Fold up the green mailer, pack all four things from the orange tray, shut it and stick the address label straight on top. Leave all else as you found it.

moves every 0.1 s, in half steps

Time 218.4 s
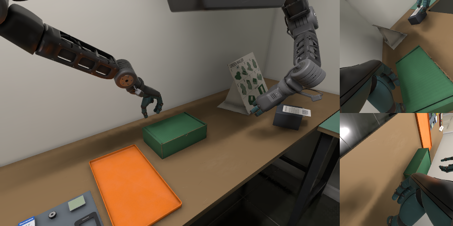C527 R593585431509566574411539476036t515520624i524571625m506571625r490540566e644506479 L479582428490598515427503431040t515481625i524426625m506426625r490459566e411481357

R596514506522452473500m500499500e534464499 L501500507503522508500
R592518508523452476500t500508498i500496499m500496499r500500498e531466496
R591520510524452479500t500502500i500499500m500499500r500500499e525470495
R592520513524452479500t500505499i500497499m500497499r500500499 L500500500
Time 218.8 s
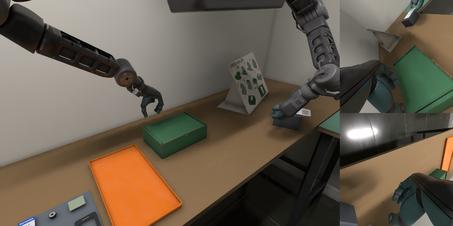C527 R615588434488550586435561455027t515526624i524568625m506568625r490540565e650499478 L479582429488598517421501439040t515481625i524426625m506426625r490459566e410481359

R591520515524450479500t500498501i500502501m500502501r500500501e519476494
R591520515525450477500
R596520515525452477500m500502501
R592520517524452479500
